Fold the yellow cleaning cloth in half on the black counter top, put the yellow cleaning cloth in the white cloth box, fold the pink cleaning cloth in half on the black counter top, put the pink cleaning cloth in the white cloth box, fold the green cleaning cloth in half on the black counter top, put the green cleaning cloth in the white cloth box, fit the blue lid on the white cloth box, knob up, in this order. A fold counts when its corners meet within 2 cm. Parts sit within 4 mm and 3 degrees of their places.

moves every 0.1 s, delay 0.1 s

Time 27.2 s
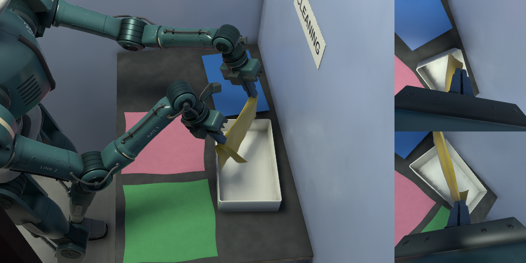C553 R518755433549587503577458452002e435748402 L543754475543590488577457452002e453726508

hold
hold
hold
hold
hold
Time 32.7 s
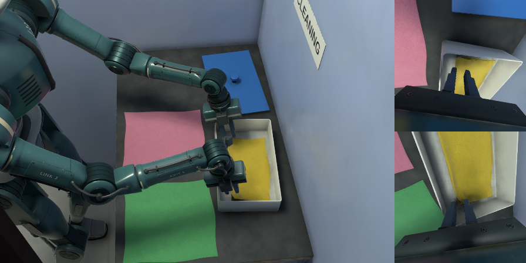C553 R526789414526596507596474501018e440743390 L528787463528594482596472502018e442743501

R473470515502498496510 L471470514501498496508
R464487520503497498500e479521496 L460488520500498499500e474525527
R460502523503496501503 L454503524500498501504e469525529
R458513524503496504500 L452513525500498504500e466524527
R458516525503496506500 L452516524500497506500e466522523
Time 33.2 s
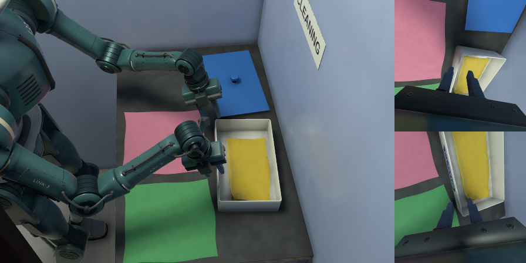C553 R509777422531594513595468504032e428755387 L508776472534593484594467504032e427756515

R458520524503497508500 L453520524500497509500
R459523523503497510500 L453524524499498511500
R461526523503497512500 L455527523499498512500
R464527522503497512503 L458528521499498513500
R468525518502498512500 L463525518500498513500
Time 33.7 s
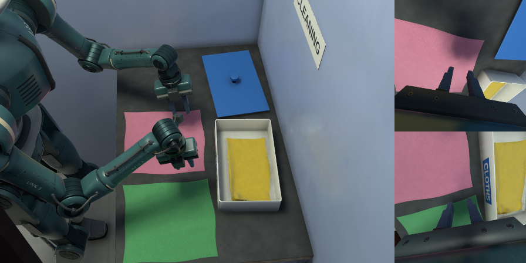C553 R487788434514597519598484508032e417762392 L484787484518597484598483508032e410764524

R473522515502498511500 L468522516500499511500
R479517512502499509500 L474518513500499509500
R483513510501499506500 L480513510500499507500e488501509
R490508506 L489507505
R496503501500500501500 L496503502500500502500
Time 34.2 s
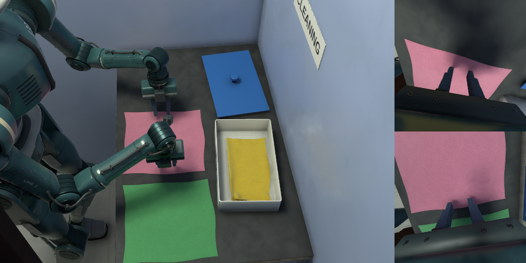C553 R475797441499598522599499511035e412765395 L470797491503599484599499511032e402766528

hold
hold
R500502501 L501501500
R496510502500502500500 L506509500500502500500
R492518502500504501500 L510517501500504500500
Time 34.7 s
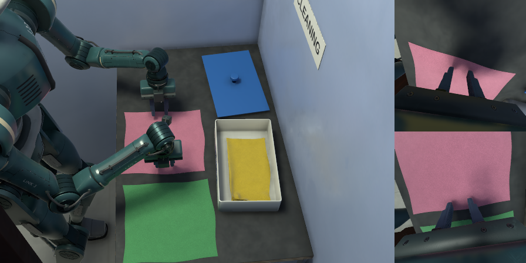C553 R475798441498598522599499510035e411765395 L470798491502599484599500510032e403765528

R493517502 L507516500500504500500
R497511502 L503510500
R499509502500500500497 L501509499500500500503
R499508502 L501508499
R500507502 L501507500
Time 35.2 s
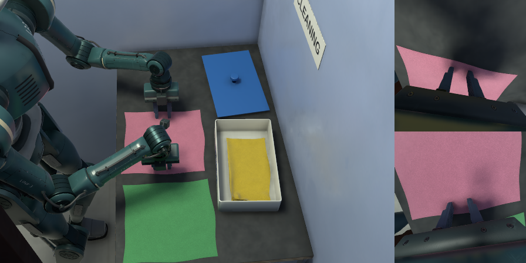C553 R473802442499598522600500507032e409766396 L472801491502599484600499506031e404765528

L502506500
hold
hold
R500506501501501500490 L502506500499500500490
R500507501501501501500 L502507500499500499500
R500506501500500501490 L501506500500500500490
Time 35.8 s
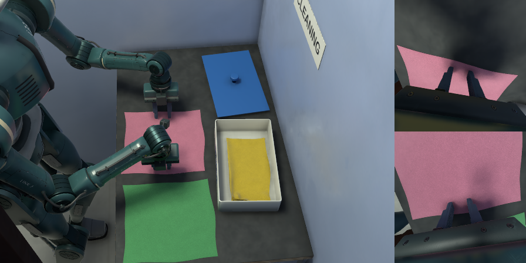C553 R473802442499598522600500506032e409766396 L473801491503599484600498507026e404765528

R500505501500500501500 L498505500500500501490
R500505501500500501490 L499506500500500501490
R500506501500500501490 L499506500500500501492
R499506500500500500491 L498507500500500501494
R499505500500500500493 L498506500
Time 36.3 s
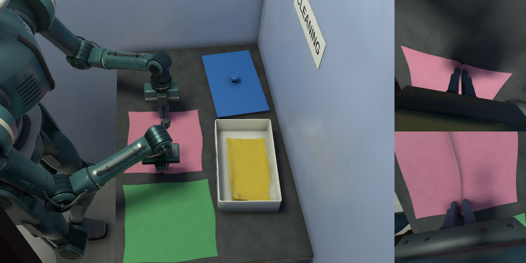C553 R473802442498598522600501507011e409766396 L473801491503599484600498507003e404765528

R499505500500500501495
hold
hold
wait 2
R501492500500500497500 L500492500500500498500
R503478500501500494500 L502478500500500495500
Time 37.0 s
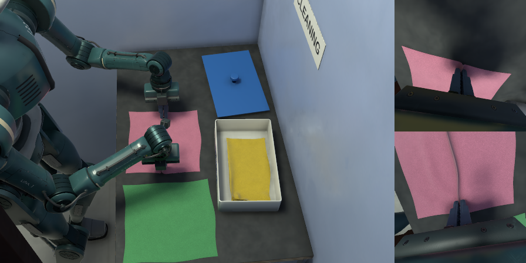C553 R473802442498597522600501507003e409766396 L473801491503599484600498506002e404765528

R507461501501500490500 L507462500501500491495
R511453501501500488500 L511454499501500489500
R517451501501500487500 L518452499501500487500
R523453500501500486500 L524453499501500486500
R529457499501500486500e521489497 L530457500502500486500
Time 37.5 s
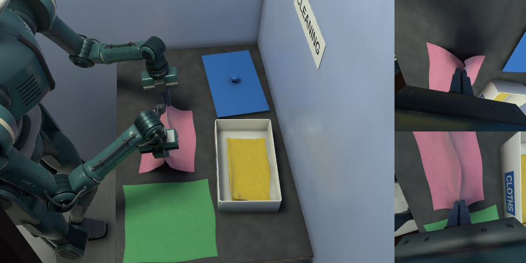C553 R478781442517595524598481506002e413764396 L479780491522597485598479506002e409763529

R534462499502500487500 L534462499501500487500
R539474499501500490500 L538474499501500489500
R541486499501500493500 L540486499501500492500e524488497
R538497499500500496500 L538498499
R530506499 L530506499
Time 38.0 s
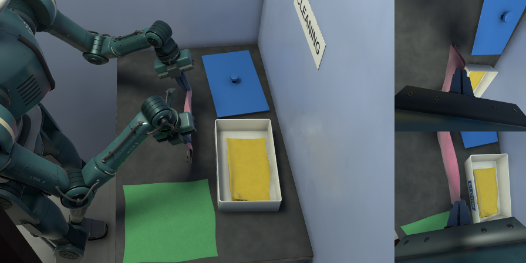C553 R497767442534590526593463505002e425757396 L497766491539591488592461505002e422757527

R509516500500500503500 L509516499499500503500
R487524500500500507500 L487524500499500506500
R474528501499500509500 L474528501499500508500
R471528501499500509500 L470528501499500510500
R470528501499500510500 L469528501499500511500
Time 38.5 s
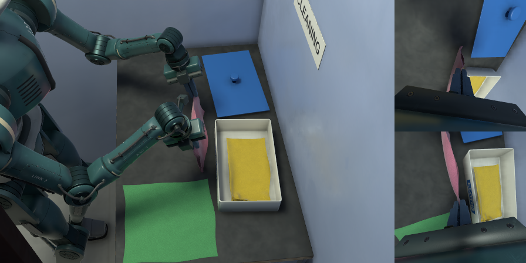C553 R496777442526593525596472506002e421759397 L496776491531594487595470506002e418760526

R469530500499500510500 L469529501499500511500
R468530501499500511500e482510497 L468530501499500510500e480508505
R467531501499500511500e483510496 L467530500499500511500e480507505
R468529500499500511500 L468528500499500511500
R471527500499500510500 L471526501499500510500
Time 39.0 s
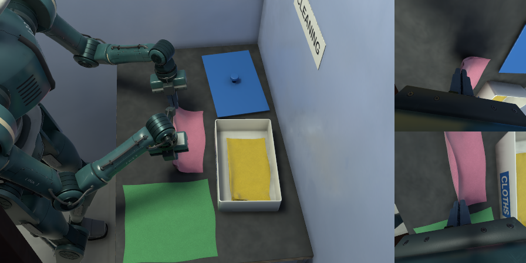C553 R479792442508597523599490506002e412765396 L479791491512598484599489506002e407764528

R476522501499500508500 L475522501499500508500
R481517501500500506521 L481518501500500506522
R489510500500500504500 L489510501500500504500
L496504500
hold
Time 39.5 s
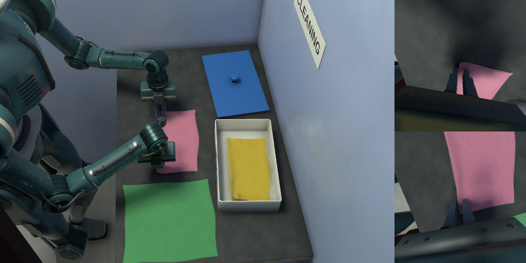C553 R469801442497597522600502506021e407767396 L470800491501599483600500506021e402766528

R500499500 L500499500
R499495500 L500495500
R499491500 L499490500
R499487501 L499487500e504497505
R499487501 L499487500e505495508
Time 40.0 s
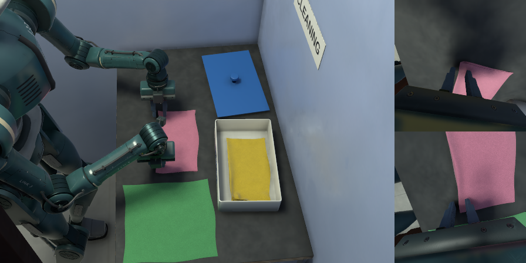C553 R469799442497597522600502506023e407767396 L469798491501599483600500506024e402766528

R499492500 L499492500
hold
L500500500
R500500500
hold
Re504499491
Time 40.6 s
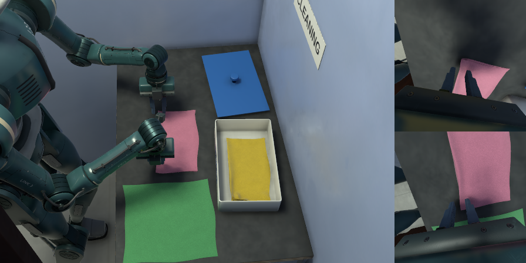C553 R469796442497597522600502506023e408766397 L469795491501599483600500506024e404764530

Re508498483
Re509497483
hold
hold
hold
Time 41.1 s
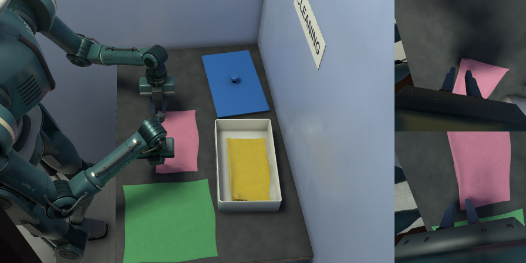C553 R469795442497597522600502506023e411765391 L469795491501599483600500506024e404764530

R500501500 L500501500
R500508500500502499500 L500508500500502500500
R499515501500504499500 L500515499500504500500
R499518501500505499500 L500517499500505500500
R499516501500504499500 L500515499500505500500
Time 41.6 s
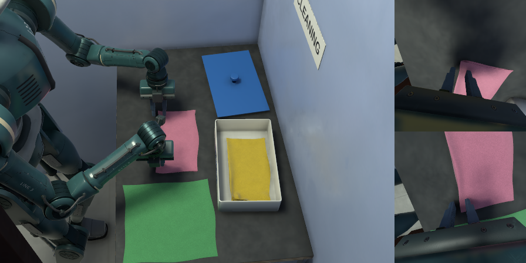C553 R469800443499597522600501502023e408767391 L469800491500599483600500502024e403765530

R500511501500503499500 L500511500
R499507501 L500507500
hold
hold
R499506500 L500505500
R499505500
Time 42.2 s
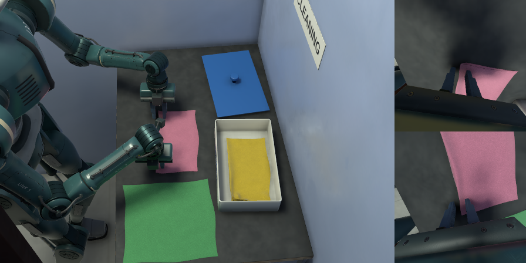C553 R469802443502597522600499499023e407767391 L469801491501599484600499499023e403765531

hold
hold
R500505500500499501492 L501505500500500501492
R502506500 L503505500
R502506500500500502490 L504504500500500501486
R503505500 L502504500
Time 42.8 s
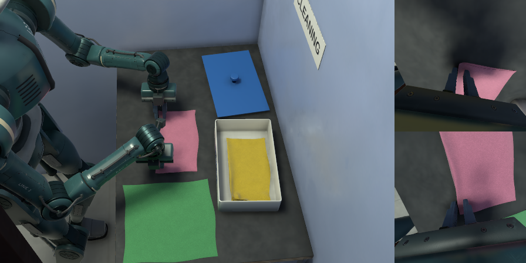C553 R470802443502597523600498499009e408767391 L471801491501599484600499499008e404764530

R502505500 L502504500500500502495
R504505499 L503505500
R504505499 L503505500
R503504500500500500495 L503504500
hold
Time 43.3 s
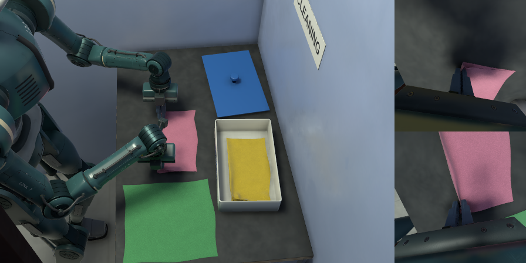C553 R470802443501597523600500499006e409766392 L471801491500599484600500499002e405764530

R502504499
hold
hold
hold
hold
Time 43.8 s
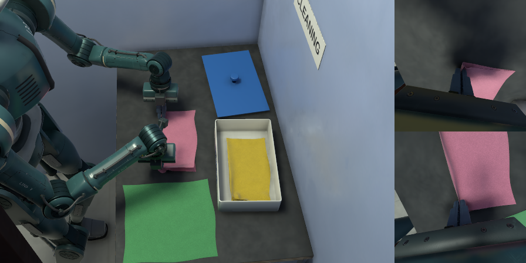C553 R471802443501597523600500499002e409766392 L471801491499599484600501499002e405764530

hold
R507491499500500497500 L508490500500500495500
R513476500500500494500 L514476500501500491500
R518461500501500490500 L518462500501499488500
R519454500501500489500 L519455499501499486500
R522451498501500488500 L522451497501500485500
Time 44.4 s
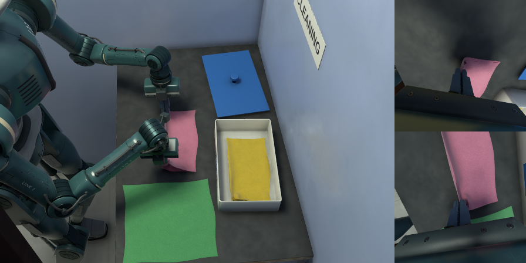C553 R476791443510597524599489499002e412765392 L477790490513598485599487500002e408763531

R526451496501499488500e521489497 L526451495502500486500
R529452493501499488500e524487495 L530452491502500487500
R532454490501500488500e525485495 L532454488502500487500
R536458486500501488500 L536457486501500487500
R540462483499501488500 L540463483500500488500
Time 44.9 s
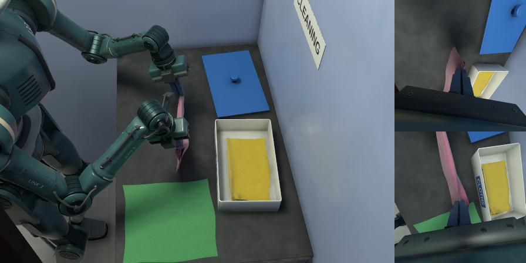C553 R489768440529592526596470499002e422759391 L489767487534593488594465499002e419759528

R544471479498501488500 L544472479500500489500
R546480475496501488500 L547480476500500489500e526484483
R546489473495502488500 L548488474499500489500e522485483
R546495474494503489500 L548495474498500489500
R546500475494503490500 L548501476498500490500
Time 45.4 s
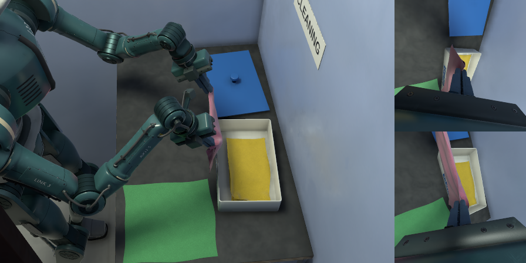C553 R514754428550584520586449499002e434749386 L515753475553584488584446499002e436749517

R546503478495503491500 L548504478499500491500
R546507481496502492500 L547508482499500493500
R545511485498502493500e513485499 L545511486500500494500
R543514489499501494500 L543514490500500494500
R541516492499501495500 L541516493500500495500
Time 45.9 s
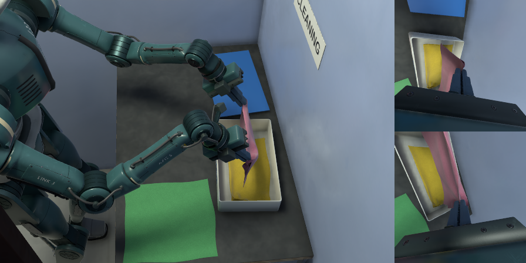C553 R539757418562578512578438500002e441741385 L540756466564576487577436500002e444740506

R539517496 L538518496500500496500
R535519497500500497500 L535520498500500497500
R525523498500500499500 L525525498500500499500
R513529498500500502500 L512530498499500502500
R495533499500500507500 L494533499499500507500
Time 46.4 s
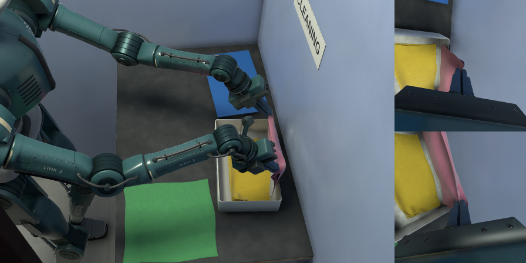C553 R556767417564576511576435500002e449730392 L558766464567573487574433499002e451729496

R479534500499500511500 L479534500499500512500
R469533500498500514500 L469533500498500514500
R467531500498500515500 L467531500498500515500
R466530500499501516500 L466530501498500516500e494512506
R467529500499501516500 L466529500498500517500e495508505
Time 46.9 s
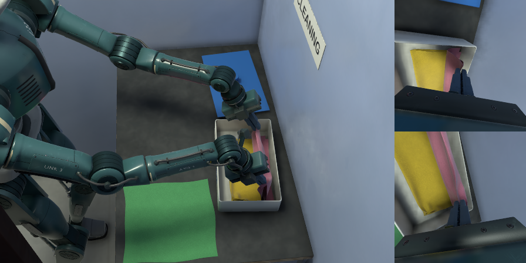C553 R544784416546588509589453501002e445735392 L546782463549586484587450501002e447736497

R468527500498500515500 L468526500499500516500
R470525500498500514500 L470524499499500514500
R475520500499500512500 L475520499499500511500
R482515500500500509516 L481516500499500509516
R490509500500500505500 L490508501
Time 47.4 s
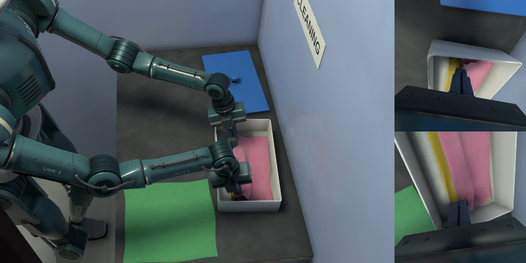C553 R530796416525597506597475502002e444738393 L531794463529594482596471502002e445739498

R496504500 L496504500500500502500
hold
hold
hold
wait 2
R499486501500500498500 L499485500500501498500
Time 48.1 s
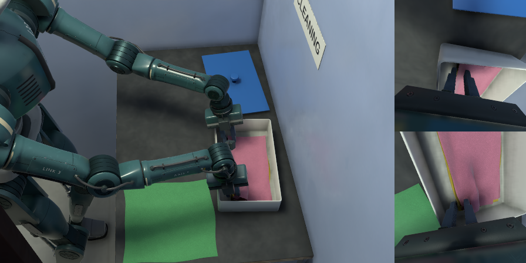C553 R527798416521598506598479502018e443738393 L529797463524595482597476502018e445739498

R497471501500500496500e493510487 L498470500500501496500
R495459500501500495500 L496460500500500495500
R494457500501500494503 L495458500501500495503
R495459500501500494503 L496461500501500495500
R496467501500500496500 L497467500501500496500
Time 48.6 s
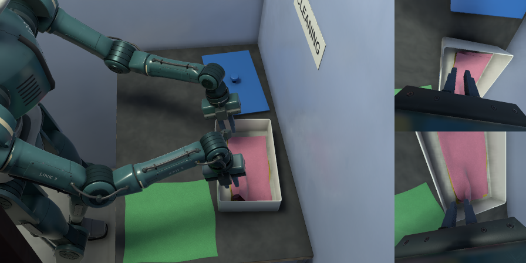C553 R525781416529595508596470501021e439743387 L527780463531593482595468501021e442743503

R498481500500500498500 L499481500500500498500
R500493500 L500493500
L500500500500500500500
hold
hold
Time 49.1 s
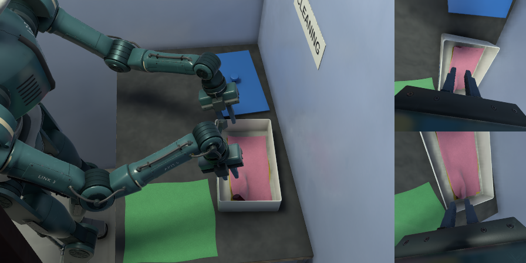C553 R524774416532594508595468501021e440743386 L526773463534592483594466501021e442743503

hold
B502499505
B508495519
B514491534
B517488540
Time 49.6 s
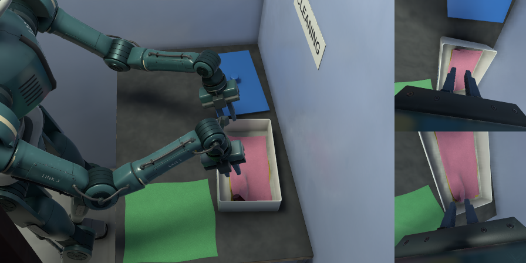C553 R527773420532594509595468505021e442743387 L527772467535592484594465505021e442743504

B514490533
B507495517
hold
hold
hold
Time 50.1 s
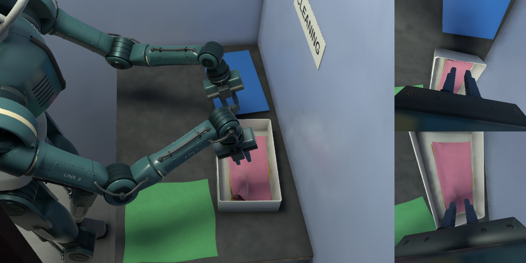C553 R533774429531594511594468512021e453743390 L530773476536592487593466512021e442743507

R500501500
hold
hold
R505509490497503501492
R510519480494506502486
R514527472491509502500
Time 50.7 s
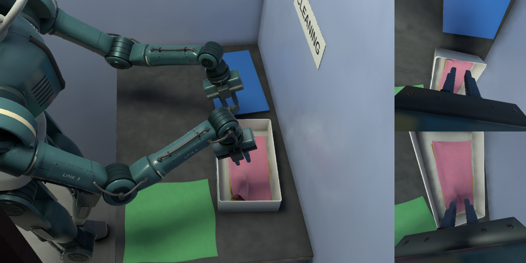C553 R535776426530595507595469510016e453742390 L530773476536592487593466512021e442743507

R515530470490510502489
R512532476492508501500
R509531484495505501500
R505528492497502500500
R503522497
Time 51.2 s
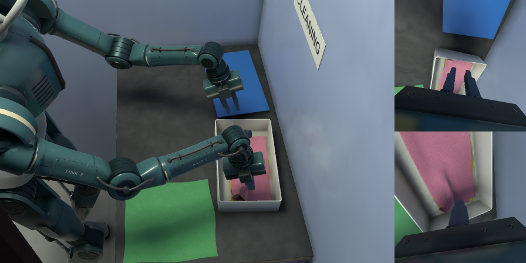C553 R541792415527596491596473501000e456738393 L530773476536592487593466512021e442743507

R500514501
R500505501
hold
hold
R501502500
R502505499
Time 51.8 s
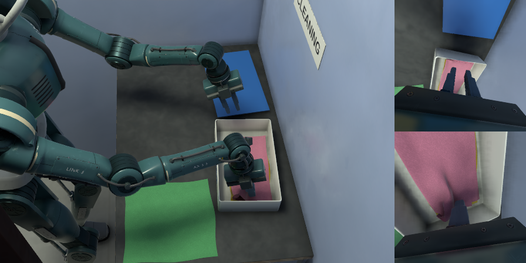C553 R541797415528596491596472502000e456738394 L530773476536592487593466512021e442743507

R502507500
R502508500
R502506500
R501504500
R501502500
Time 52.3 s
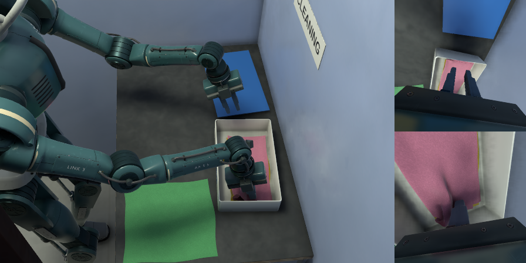C553 R542801415528596491596472502000e457736396 L530773476536592487593466512021e442743507

R500502500
hold
hold
R500501500
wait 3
R502501500500500499500
R505501501501500497500
R507501502501500496500
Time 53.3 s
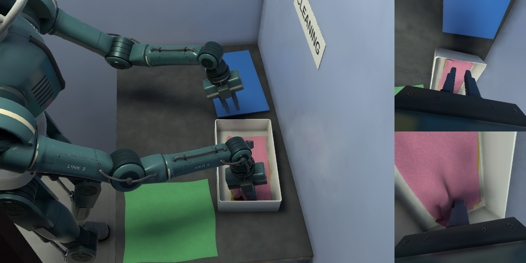C553 R543801415529595491596471502000e457736396 L530773476536592487593466512021e442743507

R507500502500500496500
R507500502500500495500
R508500502500500495500
R508500502501500495500
R507499503501500495500
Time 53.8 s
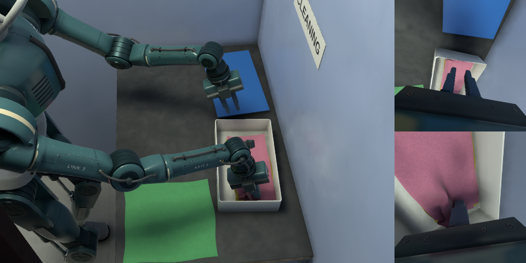C553 R546801416536593492593464501000e457736396 L530773476536592487593466512021e442743507

R505499501500500496500
hold
R502500500
hold
hold
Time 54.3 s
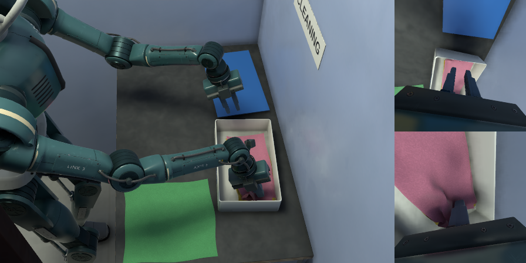C553 R549801417541591492591459501000e457736396 L530773476536592487593466512021e442743507

hold
hold
R500488500
R498477500500500501500
R491474498500500503500
R482479497500500506500
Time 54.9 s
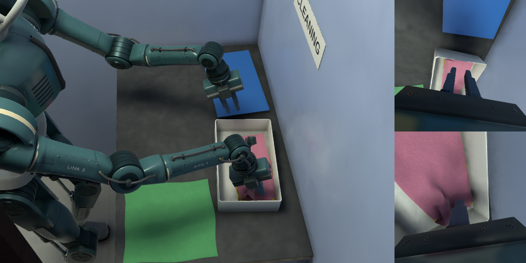C553 R548796417540591492591460501000e456737395 L530773476536592487593466512021e442743507

R479486495499500508500
R482491496499500507500
R489497497
R496499499500500502500
hold
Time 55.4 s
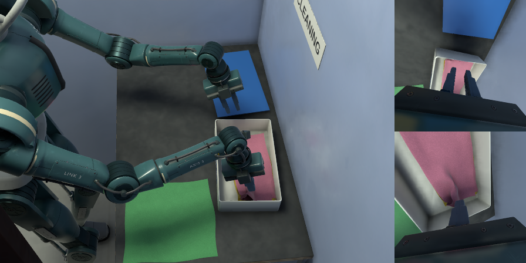C553 R540789415531595491595469502000e454742391 L530773476536592487593466512021e442743507

R500500501
hold
hold
R500500499
R500500497500501500500 B500500502
R499500493 B499500505
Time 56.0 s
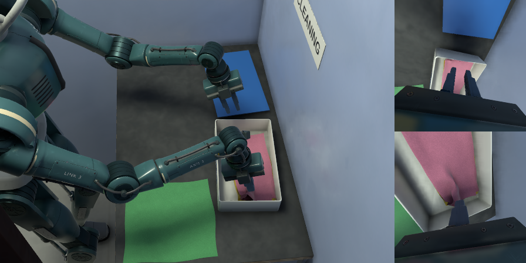C553 R540789414530595491595470501000e454741391 L530773476536592487593466512021e442743507

R499500491500502500500 B499499509
R498500488500503500500 B499499511
R498500485500503500500 B499499514
R498501482500503500500 B499499516
R497500481500503500500 B499499518
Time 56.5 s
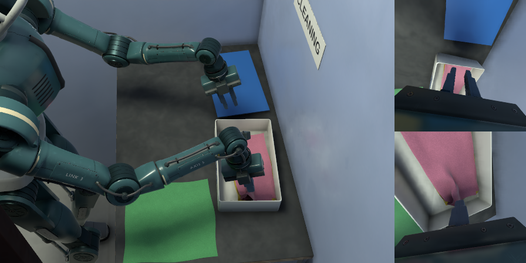C553 R540789414530595491595470501000e454743390 L528773482536592488593466516021e439743509

R497500478500504500500 B498499519
R497500476500504500500 B498499521
R496500476500505500500 B498499523
R496500475500505500500 B498498523
R496500474500505500500e496504482 B498498524
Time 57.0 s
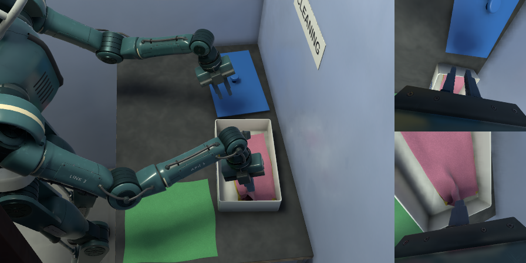C553 R540789414530595491595470501000e455746388 L523773494537592491591466523021e432743513

R496499474500505500500 B498498524
R496500475500505500500 B498499524
R496500476500504500500 B498499523
R497500476500504500500 B498499522
R497501477500504500500 B498498520
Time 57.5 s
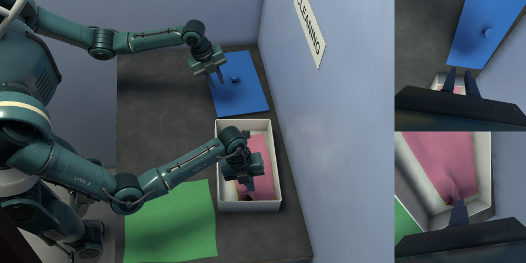C553 R540789414531595491595469501000e457748386 L517773505538592494589466531021e425743517

R497500479500504500500 B498499519
R497500481499504500500 B499499517
R498500484500503500500 B499499515
R498501487500502500500 B499499513
R498501489500502500500 B499499510
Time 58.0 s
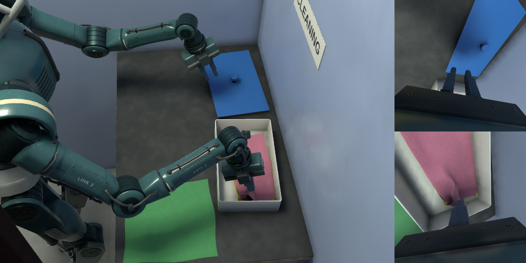C553 R540789414531595491595469501000e457750385 L513773513538592496587466536021e421743519

R499499493 B499500507
R500500496 B500500505
R500500498
hold
hold
